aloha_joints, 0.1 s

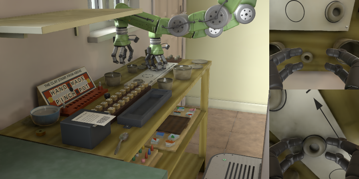R joints -24 8 47 47 135 127 14, 528 3 12, 0 0 -100, -82 57 0, 49, tips 19 -32 130, 18 32 131, -18 32 130, -18 -32 130. L joints -1 30 35 42 129 136 40, 636 188 88, 0 0 -100, 1 100 0, 48, tips 18 32 131, 18 -32 130, -18 -32 131, -18 32 131. Torso joints 687. Base. Camera -65 1593 453, 40 -86 -31, -91 -41 -3
[-0.016, 0.522, 0.604, 0.740, 2.254, 2.373, 0.690, 0.38, 0.018, 0.032, 0.131, 0.018, -0.032, 0.130, -0.018, -0.032, 0.131, -0.018, 0.032, 0.131, -0.425, 0.142, 0.812, 0.819, 2.352, 2.213, 0.242, 0.39, 0.019, -0.032, 0.130, 0.018, 0.032, 0.131, -0.018, 0.032, 0.130, -0.018, -0.032, 0.130, 0.687, 0.000, 0.000, 0.000]

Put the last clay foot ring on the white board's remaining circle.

[-0.016, 0.522, 0.604, 0.740, 2.254, 2.373, 0.689, 0.38, 0.018, 0.032, 0.130, 0.018, -0.032, 0.130, -0.018, -0.032, 0.130, -0.018, 0.032, 0.131, -0.425, 0.142, 0.812, 0.820, 2.352, 2.213, 0.242, 0.38, 0.019, -0.032, 0.131, 0.018, 0.033, 0.131, -0.018, 0.032, 0.131, -0.018, -0.032, 0.130, 0.687, 0.000, 0.000, 0.000]
